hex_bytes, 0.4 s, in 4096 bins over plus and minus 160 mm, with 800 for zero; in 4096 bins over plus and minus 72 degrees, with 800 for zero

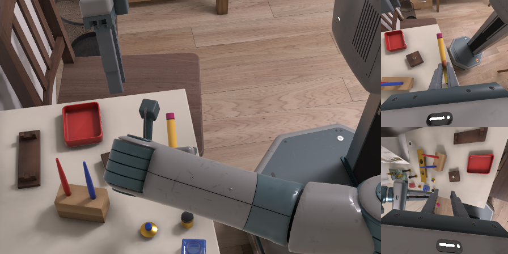R -132 752 691, 14 89 -43, -3 44 90, 40. L -28 846 570, 18 82 55, 98 -20 -2, 13. Base. Camera 1787, 0 79 62, 100 0 0

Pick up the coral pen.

7F77EA80280C8027FEB057897D36B67859537E3FFD800800800
